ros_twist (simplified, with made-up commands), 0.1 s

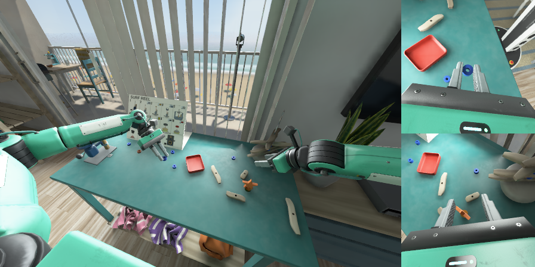R 584 -107 183, 45 51 -73, 76 -65 1, 52. L 522 320 136, -27 -66 -70, -93 37 1, 21. Base. Head 17 36. Camera 165 26 600, 76 24 -61, 29 -96 -1

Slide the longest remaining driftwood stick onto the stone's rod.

right_twist: {linear: {x: -0.056, y: -0.019, z: -0.005}, angular: {x: -0.05, y: 0.01, z: 0.70}}
right_gripper: {position: 0.052}
left_twist: {linear: {x: 0.105, y: -0.198, z: 0.086}, angular: {x: -0.03, y: 0.01, z: 0.34}}
left_gripper: {position: 0.000}
cmd_vel: {linear: {x: 0.000, y: 0.000}, angular: {z: 0.00}}
head: {pan: 0.00, tilt: 0.00}
